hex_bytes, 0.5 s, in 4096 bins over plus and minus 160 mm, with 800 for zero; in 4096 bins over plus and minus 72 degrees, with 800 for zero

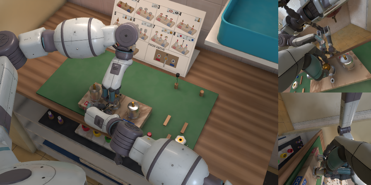R -145 933 608, 8 64 76, -94 -20 27, 7, tips 21 44 153, 29 74 155, 6 68 152. L -106 931 681, 1 100 -1, 35 0 94, 19, tips 22 -37 153, 38 -81 156, 7 -72 153. Base. Camera 1043, -1 80 60, 100 1 0

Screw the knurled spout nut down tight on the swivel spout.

80681180380680280AFFF8078337ED7FB7EB7F48077E57F58037FB7EC8067FD470AD97F98978037EB7B57F580F72A8127FF801801
